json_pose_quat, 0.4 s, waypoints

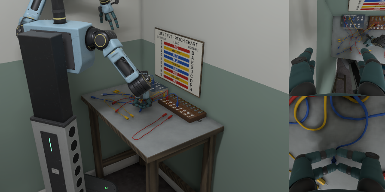R 339 -315 5, 0 1 -100, 25 -97 -1, 0, tips 19 -8 107, 19 7 107, -19 8 106, -19 -8 106. L 446 -61 500, 29 2 -96, -51 -84 -17, 112, tips 19 66 131, 19 -66 131, -19 -66 131, -19 66 131. Base. Camera -1132 -926 853, 84 34 -43, 37 -93 -2
{"right": {"position": [0.339, -0.315, 0.005], "rotation": [0.004, -0.992, -0.126, 0.000], "gripper": 0.000, "thumb": [0.019, -0.008, 0.107], "index": [0.019, 0.007, 0.107], "middle": [-0.019, 0.008, 0.106], "ring": [-0.019, -0.008, 0.106]}, "left": {"position": [0.446, -0.061, 0.500], "rotation": [0.048, -0.950, 0.278, -0.137], "gripper": 0.112, "thumb": [0.019, 0.066, 0.131], "index": [0.019, -0.066, 0.131], "middle": [-0.019, -0.066, 0.131], "ring": [-0.019, 0.066, 0.131]}, "base": [0.000, 0.000, 0.000]}

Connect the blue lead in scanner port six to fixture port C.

{"right": {"position": [0.339, -0.316, 0.048], "gripper": 0.031, "thumb": [0.019, -0.023, 0.109], "index": [0.019, 0.023, 0.109], "middle": [-0.019, 0.022, 0.109], "ring": [-0.019, -0.022, 0.109]}}
